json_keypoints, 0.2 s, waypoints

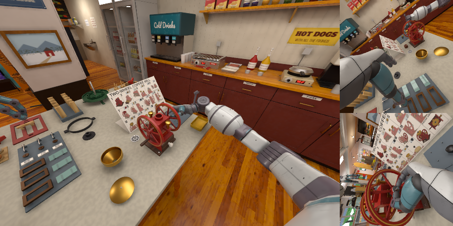R 710 -226 159, -48 88 0, 79 43 -43, 10, tips 24 36 134, 26 76 135, 9 55 84. L 703 424 335, 1 0 -100, -44 90 -1, 119, tips 22 14 152, 33 -128 154, 9 -130 155. Base. Head -22 37. Camera 211 -33 600, 74 -30 -61, -38 -93 0
{"right": {"points": [767.7, -330.9, 159.5, 698.0, -232.3, 165.2, 721.7, -219.3, 152.5], "thumb": [24.5, 35.5, 133.5], "index": [26.4, 76.5, 134.9], "middle": [9.2, 55.1, 84.4]}, "left": {"points": [701.8, 424.4, 455.5, 672.1, 486.6, 335.1, 733.7, 362.0, 335.8], "thumb": [21.8, 13.5, 151.5], "index": [33.2, -128.2, 154.2], "middle": [9.1, -130.0, 154.6]}, "base": [0.0, 0.0, 0.000], "head": [-0.385, 0.650]}

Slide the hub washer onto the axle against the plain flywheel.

{"right": {"points": [767.6, -330.9, 159.5, 699.5, -231.4, 164.5, 720.1, -220.1, 153.4], "thumb": [24.5, 37.7, 132.6], "index": [26.6, 74.4, 134.3], "middle": [9.2, 54.1, 85.4]}, "left": {"thumb": [21.9, 13.6, 151.5], "index": [33.2, -129.6, 153.8], "middle": [9.1, -130.1, 154.5]}, "base": [-0.1, 0.0, 0.000]}
